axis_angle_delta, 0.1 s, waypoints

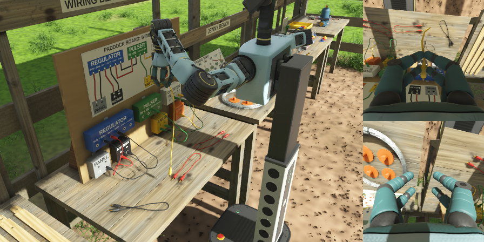R 298 -402 238, 7 2 -100, -18 98 1, 36, tips 19 -26 131, 19 26 131, -19 26 131, -19 -26 131. L 309 386 508, 1 0 -100, -7 100 0, 0, tips 18 8 129, 19 -6 129, -19 -11 131, -19 12 130. Base. Camera -414 1303 992, 50 -71 -49, -83 -56 -2

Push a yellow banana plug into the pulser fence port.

right position: 0.0 0.0 0.0; rotation: -0.83 0.30 -0.47 0.1; gripper: 3.6; thumb: 0.0 0.0 0.0; index: 0.0 0.0 0.0; middle: 0.0 -0.1 0.0; ring: 0.0 0.1 0.0
left position: 0.0 0.0 0.0; thumb: 0.0 -1.5 -0.9; index: 0.0 2.2 -1.3; middle: 0.0 2.8 -1.6; ring: 0.0 -2.8 -1.6
base: 0.0 -0.1 0.0
